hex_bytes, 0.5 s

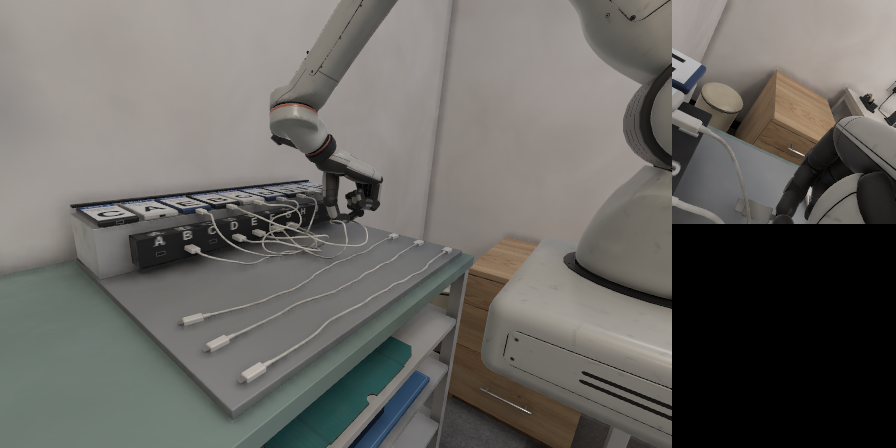R 43 202 740, 10 99 11, 81 -15 57, 0, tips 24 56 154, 27 74 157, 9 61 99, -14 58 89, -30 57 80. Base. Camera 254, 1 27 96, 100 -5 0

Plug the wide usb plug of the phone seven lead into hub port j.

9AB77D88681F83A65FFFF800800800800800800800800800800800800800800800800800800
